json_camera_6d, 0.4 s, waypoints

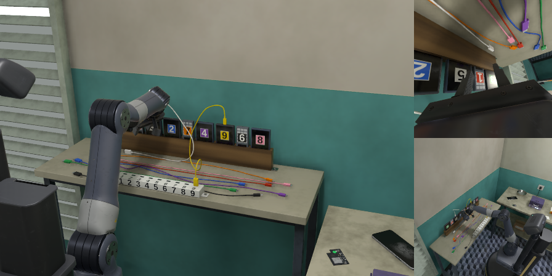R -247 -33 1843, -35 45 82, -78 35 -52, 46. Base. Camera 1639, -2 -92 -38
{"arm": {"position": [-0.247, -0.033, 1.843], "rotation": [0.519, 0.823, -0.229, -0.780, 0.347, -0.521], "gripper": 0.046}, "base": [0.000, 0.000, 0.000]}

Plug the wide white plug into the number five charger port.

{"arm": {"position": [-0.245, 0.020, 1.868], "rotation": [0.417, 0.865, -0.279, -0.826, 0.233, -0.514], "gripper": 0.046}, "base": [0.000, 0.000, 0.001]}
